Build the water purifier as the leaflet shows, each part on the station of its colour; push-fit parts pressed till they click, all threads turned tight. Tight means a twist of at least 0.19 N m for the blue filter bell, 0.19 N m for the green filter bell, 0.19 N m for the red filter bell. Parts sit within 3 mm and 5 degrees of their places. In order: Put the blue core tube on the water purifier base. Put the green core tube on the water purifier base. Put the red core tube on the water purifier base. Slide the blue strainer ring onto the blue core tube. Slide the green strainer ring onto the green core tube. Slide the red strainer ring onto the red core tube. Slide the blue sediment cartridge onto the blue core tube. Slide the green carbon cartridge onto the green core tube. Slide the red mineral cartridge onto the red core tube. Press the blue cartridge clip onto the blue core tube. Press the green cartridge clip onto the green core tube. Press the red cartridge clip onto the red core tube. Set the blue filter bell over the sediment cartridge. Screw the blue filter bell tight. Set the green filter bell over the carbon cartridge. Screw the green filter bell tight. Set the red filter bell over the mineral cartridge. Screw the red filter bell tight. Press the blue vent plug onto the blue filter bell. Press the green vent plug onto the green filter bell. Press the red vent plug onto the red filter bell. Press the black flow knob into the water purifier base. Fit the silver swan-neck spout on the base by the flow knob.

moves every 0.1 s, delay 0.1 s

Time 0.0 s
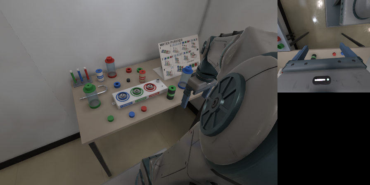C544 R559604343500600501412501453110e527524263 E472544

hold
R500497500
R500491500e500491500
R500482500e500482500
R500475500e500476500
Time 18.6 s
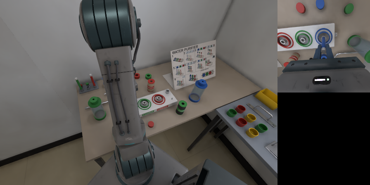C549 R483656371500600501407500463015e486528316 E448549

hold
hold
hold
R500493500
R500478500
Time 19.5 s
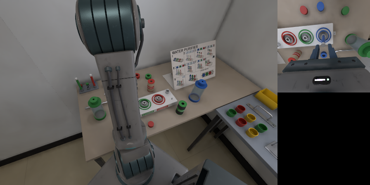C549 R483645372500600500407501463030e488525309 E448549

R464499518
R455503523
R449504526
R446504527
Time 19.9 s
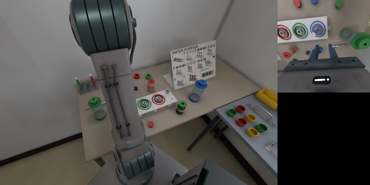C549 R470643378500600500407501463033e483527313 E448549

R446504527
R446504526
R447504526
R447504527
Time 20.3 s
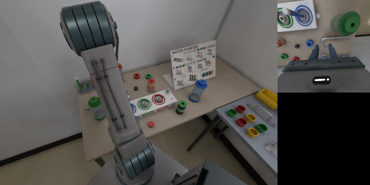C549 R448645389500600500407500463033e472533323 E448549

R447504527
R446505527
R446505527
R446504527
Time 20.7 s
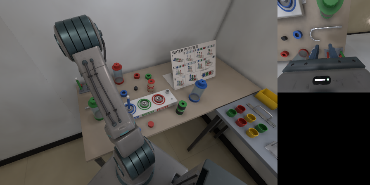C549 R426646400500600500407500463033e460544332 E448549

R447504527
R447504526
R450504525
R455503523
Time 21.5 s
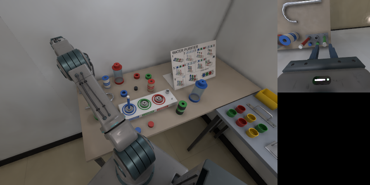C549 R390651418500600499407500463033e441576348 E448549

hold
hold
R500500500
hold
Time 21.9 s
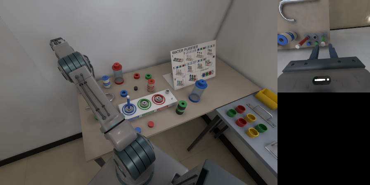C549 R388652418500600500407500463033e440578349 E448549

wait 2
R502507500
R502515501
R502521501
R501523501
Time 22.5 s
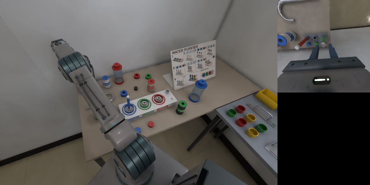C549 R389655419500600500407500463033e440579349 E448549

R501520499
R500516500
R500508500
R500503500
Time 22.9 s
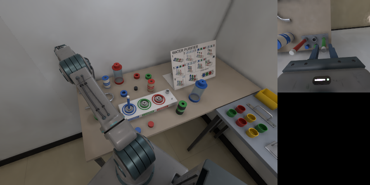C549 R389663419500600500407500463033e439582350 E448549

hold
R500499500501500500467
R500500500
hold
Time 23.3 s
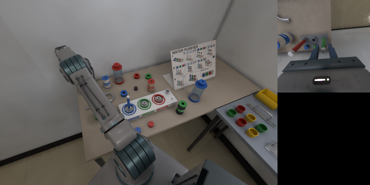C549 R389664419500600500407500463018e439582350 E448549

hold
R500498500
R500486500
R501474500
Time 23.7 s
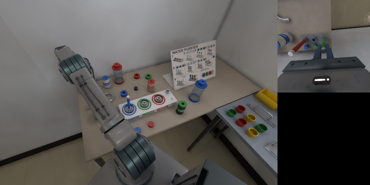C549 R389663419500600501407500463015e439581350 E448549

R506471498
R513479495
R525487492
R538492489499500499500
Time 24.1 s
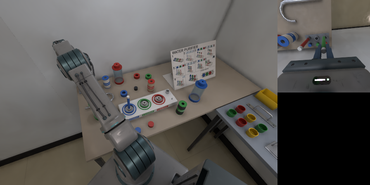C549 R392654417500600501407500463015e441575348 E448549

R548494486
R553495483
R555495482
R556494482
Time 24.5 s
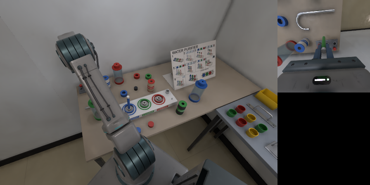C549 R412651411500600500407500463015e450559342 E448549

R556494483
R556495483
R555495483
R555495482
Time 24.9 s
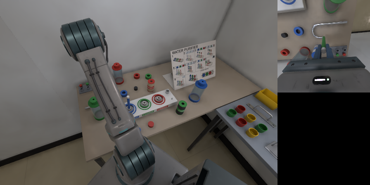C549 R434649404500600500407501463015e462545336 E448549

R555494482
R555494483
R555494483
R555495483
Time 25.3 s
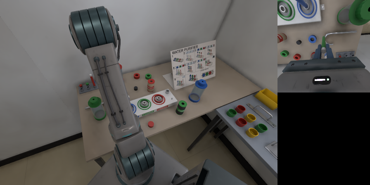C549 R460647396501600501407501463015e476535328 E448549

R555495483
R555495483
R555494483
R555494483
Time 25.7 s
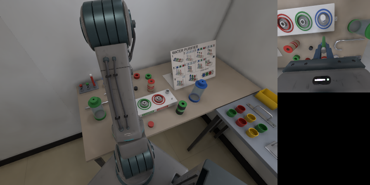C549 R482645389501600501407501463015e486530321 E448549

R554495483
R551497484
R543502487500500500500
R533509490
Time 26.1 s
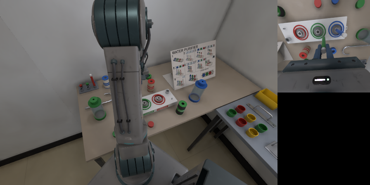C549 R503644383501600501407501463015e493527317 E448549

R520515493
R510517497
R504512499
R501505500
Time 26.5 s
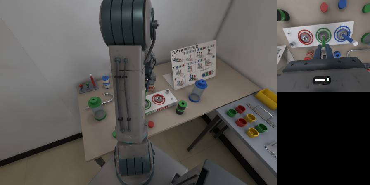C549 R509650381501600500407501463015e495529320 E448549

hold
hold
hold
hold
hold
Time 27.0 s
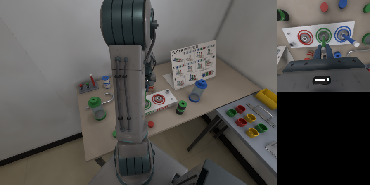C549 R509650381501600501407501463015e495529320 E448549

R501501501500500501500
R501503501
R501505501
R500505500
R500505500
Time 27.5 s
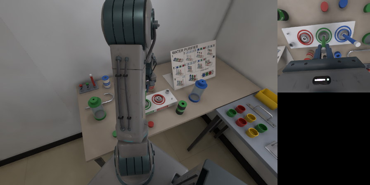C549 R509651382500600501407500463015e495529321 E448549

R500505500
R500507500
R500509500
R500510500
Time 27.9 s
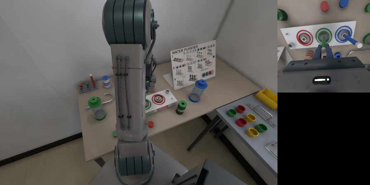C549 R509653382500600501407500463015e495530323 E448549

R500510500
R500512500
R500515500
R500516500
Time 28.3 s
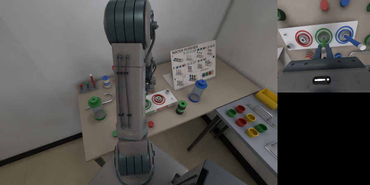C549 R509656382500600501407500463015e495531326 E448549

hold
hold
R500507500
R500499500
R500498500
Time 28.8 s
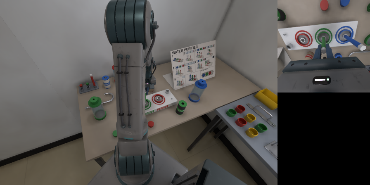C549 R509656382500600501407500463015e495531326 E448549

hold
hold
R500497500500500500516
hold
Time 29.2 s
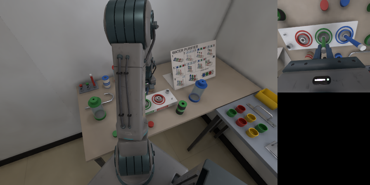C549 R509656381500600501407500463015e495531324 E448549

hold
R500500500
R500493500
R500478500
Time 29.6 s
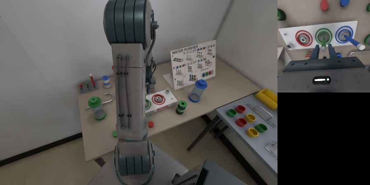C549 R509655382500600501407500463031e495531324 E448549

R498469500
R495471502
R487481507
R477492512499500500500
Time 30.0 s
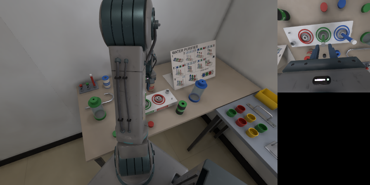C549 R508644382500600501407500463031e494527317 E448549

R464499517
R454503522
R448504525
R446504526
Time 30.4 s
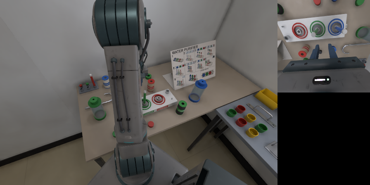C549 R495643388500600500407500463031e490529320 E448549

R446504526
R446504526
R446504526
R446504526
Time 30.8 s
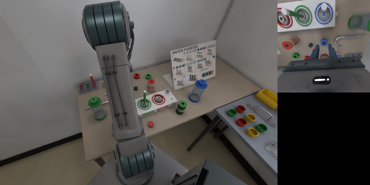C549 R473645399500600500407500463031e481534328 E448549

R446504526
R446504526
R446504526
R446504526
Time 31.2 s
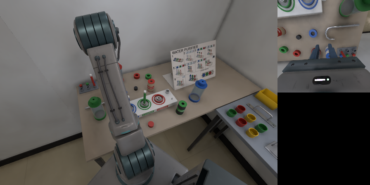C549 R451646410500600500407500463031e471542337 E448549

R446504526
R446504526501500500500
R450504524
R455504521
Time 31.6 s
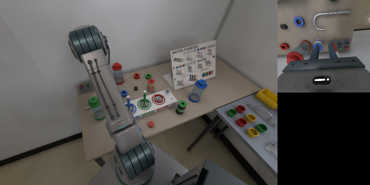C549 R429648420500600500407500463031e460555345 E448549

R466506516500500500500
R477510511
R489511506
R496506502
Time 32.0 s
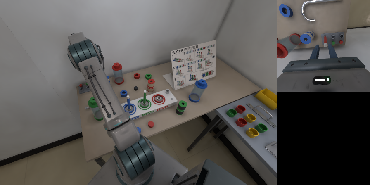C549 R414651427500600500407500463031e452568351 E448549

hold
R500499500
hold
hold
R499507501
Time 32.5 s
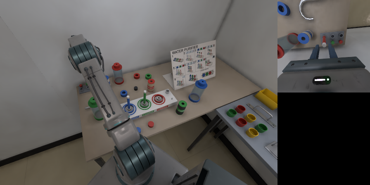C549 R413652428500600500407500463031e451570352 E448549

R497514502
R497521502
R499522501
R500520500
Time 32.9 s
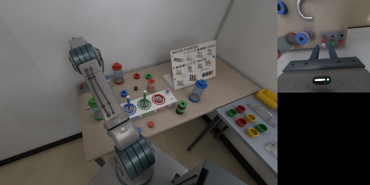C549 R412657428500600500407500463031e451573353 E448549

R500515500
R500509500
hold
hold
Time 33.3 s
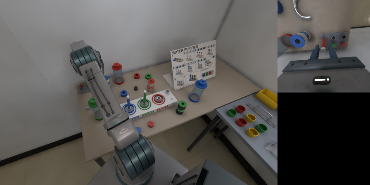C549 R412664428500600500407500463031e450575354 E448549

R500499500500500500470
hold
hold
hold
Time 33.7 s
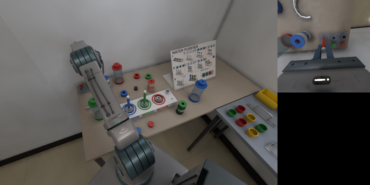C549 R412664428500600500407500463015e450575354 E448549

R500498500
R500486500
R501474500
R506471497
R514479492
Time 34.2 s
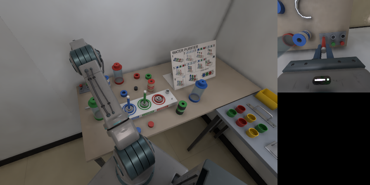C549 R412659428500600500407500463015e450573353 E448549

R526488486
R537493480
R546494475
R550494473
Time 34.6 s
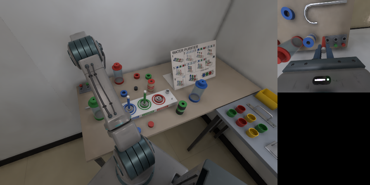C549 R424652422500600500407500463015e458557346 E448549

R552495472
R553495473
R554495474
R554495476
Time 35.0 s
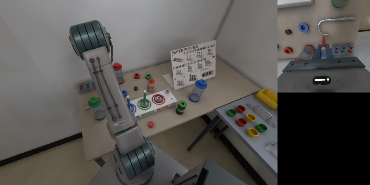C549 R442650412500600501407500463015e466547340 E448549

R555495477
R555494478
R556494480
R556495482
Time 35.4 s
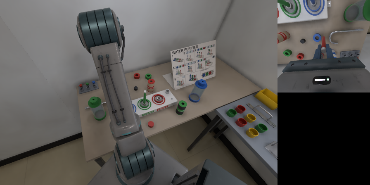C549 R465648403500600500407500463015e477538332 E448549

R556495484
R556495486
R558495489
R559495492
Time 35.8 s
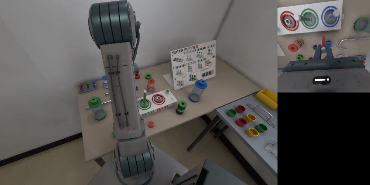C549 R488646396500600500407500463015e487533327 E448549

R558495494
R558495496
R558495497500500500500
R556496497
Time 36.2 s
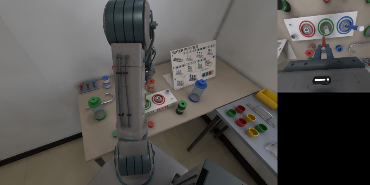C549 R512644393500600500407500463015e496531325 E448549

R548502497
R537509498
R523516499
R511517500
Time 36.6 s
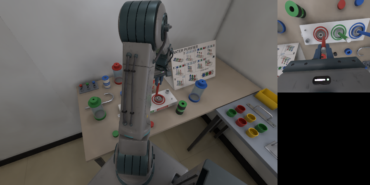C549 R532645392500600500407500463015e503533328 E448549

R503512499
R500504500
R500501500
hold
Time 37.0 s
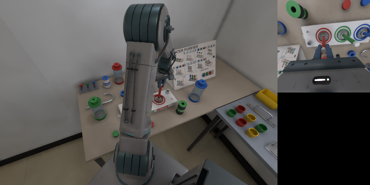C549 R535650392500600500407500463015e505535330 E448549

hold
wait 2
R500501500
R500502500
R500504500
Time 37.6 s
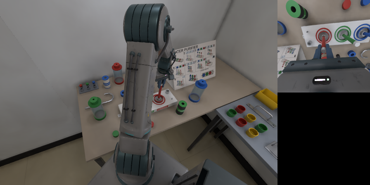C549 R535650392500600500407501463015e505535331 E448549

R500504500
R500505500
R500505500
R500507500
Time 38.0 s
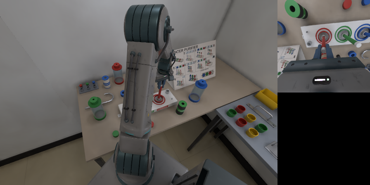C549 R535652392500600500407501463015e505536332 E448549

R500509500
R500509500
R500510500
R500513500
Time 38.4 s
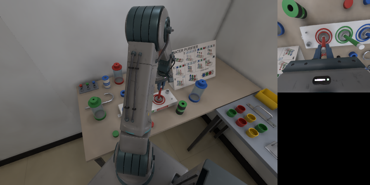C549 R535655392500600500407500463015e506537334 E448549

R500515501
R500516501
hold
hold
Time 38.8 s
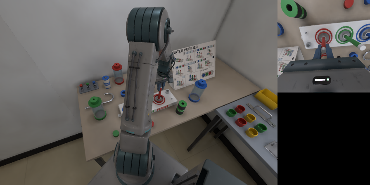C549 R535656393500600500407500463015e506537335 E448549

R500507501
R500499501
R500498501
R500497500
hold
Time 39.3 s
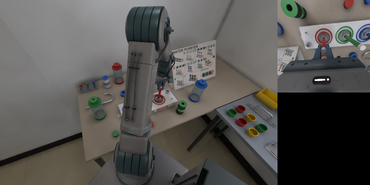C549 R535655392500600500407500463015e506537334 E448549

hold
R500497501500500500515
hold
hold
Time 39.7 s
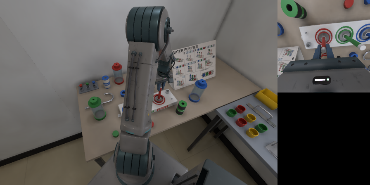C549 R535655392500600500407501463029e506537334 E448549

hold
R500493499
R500479499
R499467500
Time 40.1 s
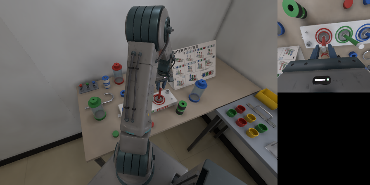C549 R535653392500600500407500463030e506537333 E448549

R497463501
R492469503499500500539
R486480505498502499500
R478494507496504499500
